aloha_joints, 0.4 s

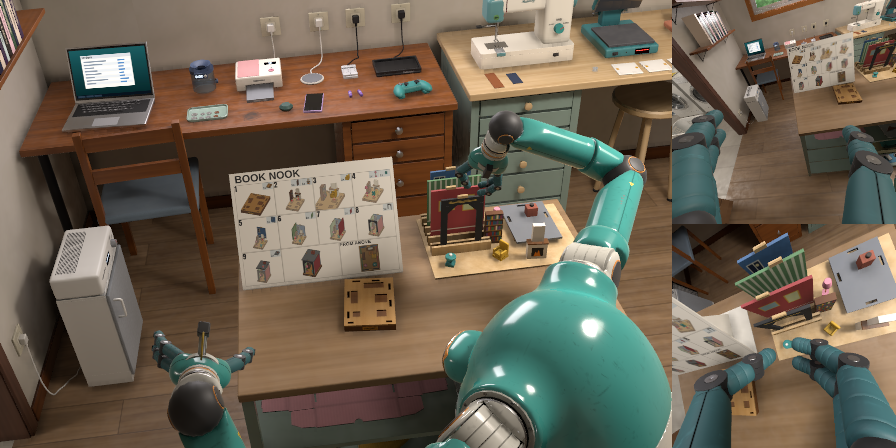R joints 2 92 40 120 -96 103 5, 369 -484 1116, 37 -23 -90, -87 -42 -26, 16, tips 0 -17 143, 12 16 145, -12 16 145. L joints 38 78 27 99 -69 82 -124, 464 361 1271, 62 -66 -43, -78 -56 -26, 126, tips 0 75 145, 12 -74 147, -12 -74 147. Torso joints 470. Base. Camera -247 941 2152, 47 -65 -59, -83 -55 -7
[0.664, 1.355, 0.473, 1.735, -1.196, 1.427, -2.158, 1.00, 0.000, 0.075, 0.145, 0.012, -0.074, 0.147, -0.012, -0.074, 0.147, 0.038, 1.614, 0.697, 2.097, -1.677, 1.794, 0.086, 0.13, 0.000, -0.017, 0.143, 0.012, 0.016, 0.145, -0.012, 0.016, 0.145, 0.470, 0.000, 0.000, 0.000]

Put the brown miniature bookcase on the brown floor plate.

[0.661, 1.353, 0.471, 1.735, -1.197, 1.427, -2.159, 1.00, 0.000, 0.075, 0.145, 0.012, -0.074, 0.147, -0.012, -0.074, 0.147, -0.095, 1.623, 0.742, 1.975, -1.640, 1.825, 0.236, 0.24, 0.000, -0.025, 0.146, 0.012, 0.023, 0.146, -0.012, 0.023, 0.146, 0.471, 0.000, 0.000, 0.000]
